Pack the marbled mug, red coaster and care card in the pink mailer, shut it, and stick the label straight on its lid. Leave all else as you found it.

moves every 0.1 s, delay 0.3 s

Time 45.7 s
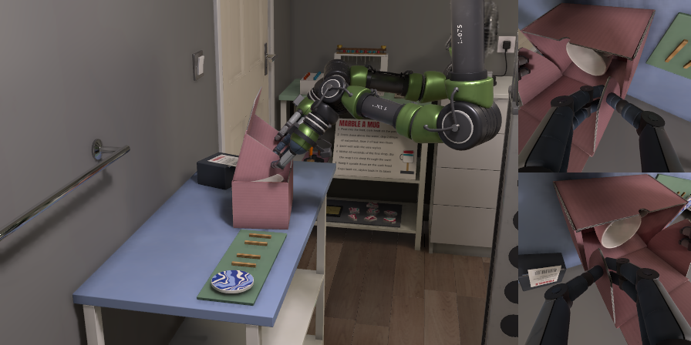C519 R514627693432565467509463408000t500490644i512506646m488509646e638584689 L509627646440565547471537412000t500510644i512494646m488492646e606583574

R504509501 L503509498
Rt500504499i500491495
hold
hold
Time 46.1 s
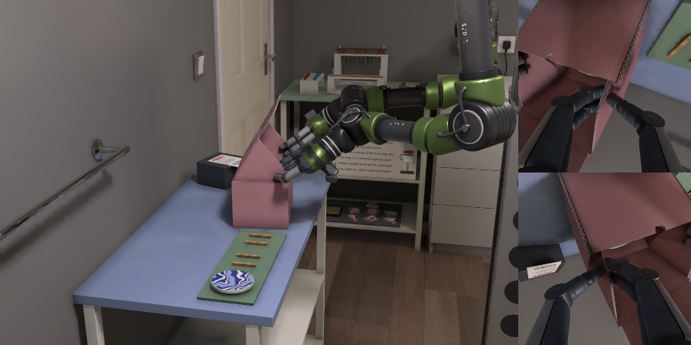C519 R517634695419549468518469407000t500490644i512506645m488509646e648583687 L511634644428549549462530413000t500510644i512495646m488492646e610582566

Rt500506498i500489495m500498499 Lt500497499i500506497m500502499
Rt500512495i500485492m500493497 Lt500499500i500502499m500501500
Rt500514493i500483490m500492496 Lt500501500i500499500m500499500
Ri500482490m500492496 Lt500502500i500498500m500498500
Rm500492497 Lt500504500i500497500m500497500
Lt500505500i500496500m500495500
Rt500513495 Lt500514500i500485500m500487500
Lt500524500i500479500m500480500
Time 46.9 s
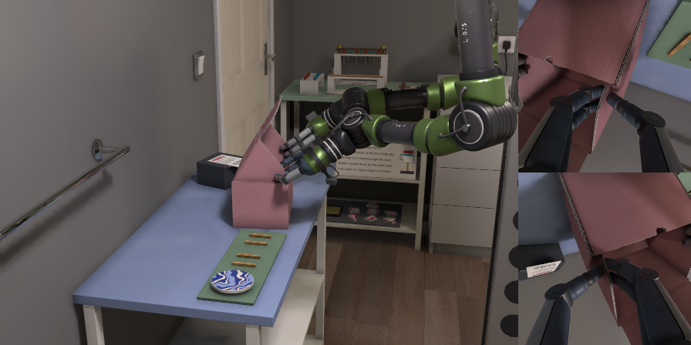C519 R517634695418548468518470406000t500491644i512505645m488508645e649583687 L511634644428548549461530413002t500511644i512493646m488491646e610582566

Ri500481489 Lt500520501i500478501m500480501
Lt500510501i500485501
Lm500493500
hold
